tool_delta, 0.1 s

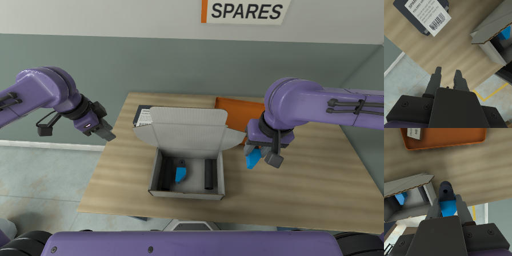R 186 410 209, 0 100 1, 99 0 -11, 35. L -277 421 283, 15 98 9, 53 0 -85, 30. Base. Head 0 54. Camera 602, 0 81 58, 100 0 0

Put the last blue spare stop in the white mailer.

R480439515500499497490 L500499500500500500500 B500500500
